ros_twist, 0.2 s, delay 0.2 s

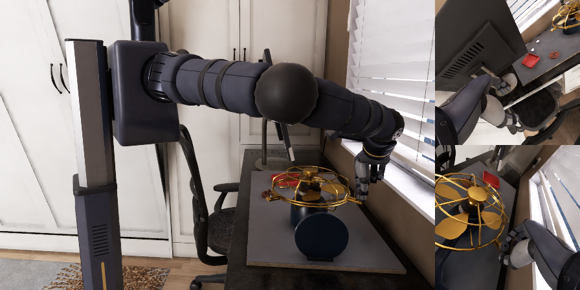R 528 -410 144, 0 -1 -100, 66 76 -1, 19, tips 15 23 125, 15 70 126, 6 43 74, -10 40 66, -21 39 59. L 410 321 326, 0 0 -100, -87 49 0, 56, tips 15 -11 125, 24 -82 125, 6 -82 125, -10 -40 66, -22 -39 59. Base. Camera -117 -932 454, 41 89 -23, 91 -42 -2

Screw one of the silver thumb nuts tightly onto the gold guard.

right_twist: {linear: {x: 0.000, y: 0.004, z: -0.001}, angular: {x: 0.01, y: 0.00, z: 0.41}}
right_gripper: {position: 0.018}
right_thumb: {thumb_x: 0.000, thumb_y: 0.000, thumb_z: 0.000}
right_index: {index_x: 0.000, index_y: 0.000, index_z: 0.000}
right_middle: {middle_x: 0.000, middle_y: 0.000, middle_z: 0.000}
right_ring: {ring_x: 0.000, ring_y: 0.000, ring_z: 0.000}
right_little: {little_x: 0.000, little_y: 0.000, little_z: 0.000}
left_twist: {linear: {x: 0.000, y: 0.000, z: 0.000}, angular: {x: 0.00, y: 0.00, z: 0.00}}
left_gripper: {position: 0.056}
left_thumb: {thumb_x: 0.000, thumb_y: 0.000, thumb_z: 0.000}
left_index: {index_x: 0.000, index_y: 0.000, index_z: 0.000}
left_middle: {middle_x: 0.000, middle_y: 0.000, middle_z: 0.000}
left_ring: {ring_x: 0.000, ring_y: 0.000, ring_z: 0.000}
left_little: {little_x: 0.000, little_y: 0.000, little_z: 0.000}
cmd_vel: {linear: {x: 0.000, y: 0.000}, angular: {z: 0.00}}
